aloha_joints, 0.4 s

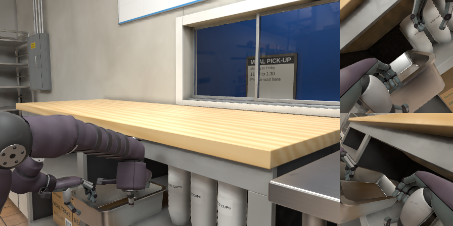R joints 14 10 24 106 54 28 -84, 592 -71 155, 28 43 -86, 63 59 50, 48, tips 15 10 140, 21 73 140, 4 74 141, -12 74 136, -27 77 121. L joints -22 -1 3 139 57 -36 -59, 508 124 82, 48 -2 -88, -88 3 -48, 48, tips 15 -11 140, 21 -75 140, 3 -74 140, -12 -73 136, -27 -78 121. Torso joints 92. Camera 54 -863 537, 66 74 -11, 75 -66 -1
[-0.392, -0.014, 0.054, 2.428, 0.996, -0.621, -1.029, 0.42, 0.015, -0.011, 0.140, 0.021, -0.075, 0.140, 0.003, -0.074, 0.140, -0.012, -0.073, 0.136, -0.027, -0.078, 0.121, 0.248, 0.182, 0.412, 1.853, 0.948, 0.481, -1.474, 0.42, 0.015, 0.010, 0.140, 0.021, 0.073, 0.140, 0.004, 0.074, 0.141, -0.012, 0.074, 0.136, -0.027, 0.077, 0.121, 0.092]

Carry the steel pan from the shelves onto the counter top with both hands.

[-0.382, -0.159, 0.066, 2.421, 1.191, -0.532, -1.287, 0.42, 0.015, -0.011, 0.140, 0.021, -0.074, 0.140, 0.004, -0.074, 0.140, -0.013, -0.074, 0.136, -0.027, -0.078, 0.121, 0.221, 0.204, 0.426, 1.851, 0.914, 0.451, -1.517, 0.42, 0.015, 0.010, 0.140, 0.021, 0.074, 0.140, 0.004, 0.074, 0.141, -0.012, 0.074, 0.136, -0.027, 0.076, 0.121, 0.092]
